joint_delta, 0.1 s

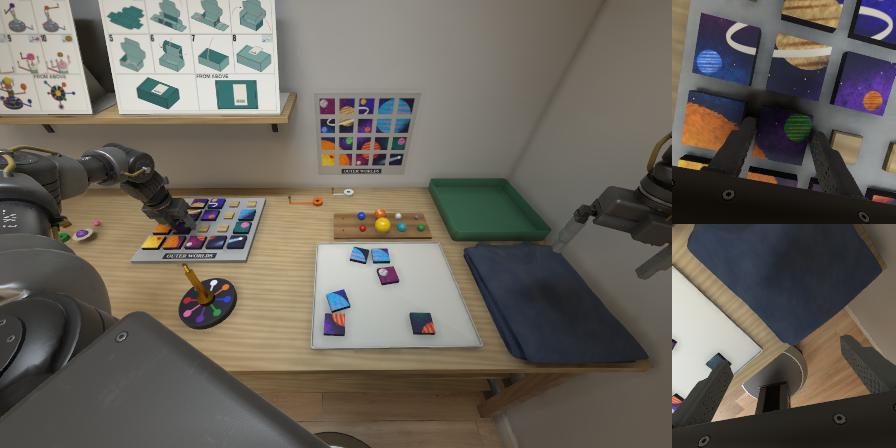R joints 124 20 -125 83 -72 34 149, 589 -233 271, 0 0 -100, 0 -100 0, 110. L joints 98 80 -125 62 -53 10 -74, 412 783 34, 21 12 -97, 49 -87 0, 56. Torso joints 709. Base. Head 29 43. Camera 123 39 611, 64 35 -68, 48 -88 0

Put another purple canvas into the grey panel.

R500501500501500500500500 L514504504504484493494500 B500500500
